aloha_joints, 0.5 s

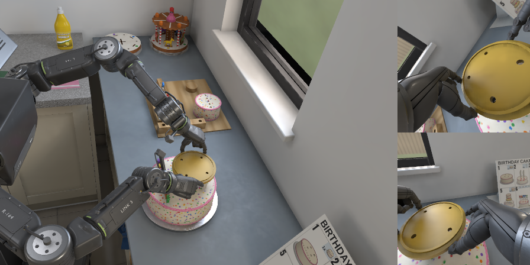R joints 89 41 -89 95 57 -44 98, 645 -69 1051, 17 66 -73, 97 -25 0, 49, tips 11 -3 105, 12 81 106, 5 36 58, -8 34 51, -18 33 47. L joints 114 14 -120 74 84 -58 63, 660 65 1051, 0 9 -100, -100 -1 0, 42, tips 11 -4 105, 12 -79 106, 6 -37 58, -8 -35 51, -18 -34 46. Torso joints 717. Base. Camera 548 -785 1909, 10 74 -67, 99 -3 12
[1.994, 0.251, -2.101, 1.291, 1.459, -1.019, 1.099, 0.52, 0.011, -0.004, 0.105, 0.012, -0.079, 0.106, 0.006, -0.037, 0.058, -0.008, -0.035, 0.051, -0.018, -0.034, 0.046, 1.547, 0.712, -1.546, 1.664, 0.993, -0.770, 1.708, 0.61, 0.011, -0.003, 0.105, 0.012, 0.081, 0.106, 0.005, 0.036, 0.058, -0.008, 0.034, 0.051, -0.018, 0.033, 0.047, 0.717, 0.000, 0.000, 0.000]

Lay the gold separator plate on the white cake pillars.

[1.991, 0.254, -2.103, 1.296, 1.452, -1.015, 1.104, 0.34, 0.013, -0.006, 0.105, 0.013, -0.076, 0.106, 0.006, -0.037, 0.057, -0.009, -0.034, 0.052, -0.018, -0.034, 0.046, 1.540, 0.711, -1.548, 1.661, 0.990, -0.765, 1.706, 0.43, 0.013, 0.001, 0.105, 0.012, 0.078, 0.107, 0.005, 0.036, 0.058, -0.008, 0.035, 0.051, -0.017, 0.033, 0.047, 0.717, 0.000, 0.000, 0.000]
